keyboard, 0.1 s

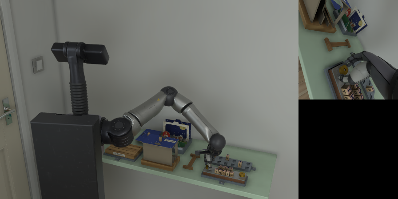R 266 873 1380, 0 100 0, -1 0 100, 35, tips 12 15 104, 20 63 105, 5 63 105, -8 34 56. Base. Camera 917, 0 36 93, 100 1 0

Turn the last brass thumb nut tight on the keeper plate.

> a1 s1 q12
